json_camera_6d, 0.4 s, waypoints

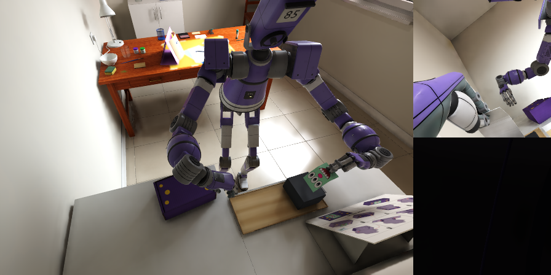R 64 198 743, 10 66 75, 99 -14 -1, 20, tips 15 30 124, 21 64 126, 4 64 125, -13 65 122. L 491 127 778, -83 53 19, 47 47 75, 0, tips 15 -38 124, 23 -49 125, 6 -52 125, -10 -41 59. Base. Camera 1644, -1 -67 -75
{"right": {"position": [0.064, 0.198, 0.743], "rotation": [-0.095, -0.741, 0.665, 0.991, -0.136, -0.010], "gripper": 0.020, "thumb": [0.015, 0.030, 0.124], "index": [0.021, 0.064, 0.126], "middle": [0.004, 0.064, 0.125], "ring": [-0.013, 0.065, 0.122]}, "left": {"position": [0.491, 0.127, 0.778], "rotation": [-0.307, -0.708, 0.637, 0.473, 0.467, 0.747], "gripper": 0.000, "thumb": [0.015, -0.038, 0.124], "index": [0.023, -0.049, 0.125], "middle": [0.006, -0.052, 0.125], "ring": [-0.010, -0.041, 0.059]}, "base": [0.000, 0.000, 0.000]}

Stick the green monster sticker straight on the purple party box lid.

{"right": {"position": [0.063, 0.197, 0.744], "rotation": [-0.093, -0.737, 0.669, 0.991, -0.130, -0.006], "gripper": 0.020, "thumb": [0.015, 0.029, 0.125], "index": [0.021, 0.064, 0.126], "middle": [0.004, 0.065, 0.126], "ring": [-0.013, 0.065, 0.122]}, "left": {"position": [0.476, 0.107, 0.749], "rotation": [-0.308, -0.710, 0.633, 0.396, 0.509, 0.764], "gripper": 0.000, "thumb": [0.015, -0.043, 0.123], "index": [0.023, -0.048, 0.125], "middle": [0.006, -0.051, 0.124], "ring": [-0.010, -0.041, 0.060]}, "base": [0.000, 0.000, 0.000]}
